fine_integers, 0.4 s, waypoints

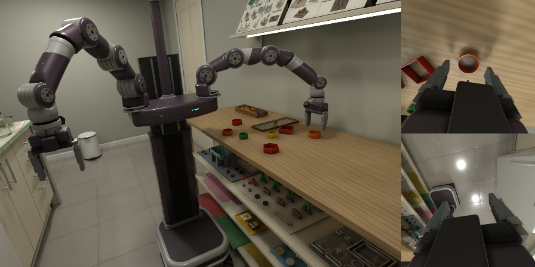R 426 -469 189, 0 0 -100, 0 -100 0, 94. L 335 654 62, 0 1 -100, 100 1 0, 84. Base. Camera 1149 -304 478, -88 34 -33, 39 91 -10
42580,-46930,18932,-31414,0,33,9400,33526,65378,6204,-22034,-22308,-103,8443,0,0,0

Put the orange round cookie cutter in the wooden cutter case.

42560,-46943,18933,-31411,0,24,9400,33617,65432,3079,-21490,-21763,-1240,7243,-11,-4,0
